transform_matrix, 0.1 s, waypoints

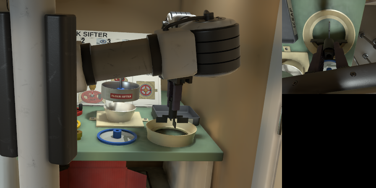R 688 -251 963, 2 -1 -100, -83 -55 -1, 22. Base. Camera -232 -350 1221, 95 20 -25, 22 -97 6
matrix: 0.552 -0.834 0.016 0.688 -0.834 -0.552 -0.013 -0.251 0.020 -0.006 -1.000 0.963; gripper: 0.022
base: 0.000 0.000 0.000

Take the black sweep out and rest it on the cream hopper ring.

matrix: 0.539 -0.842 0.009 0.689 -0.842 -0.539 -0.009 -0.250 0.012 -0.003 -1.000 0.936; gripper: 0.000
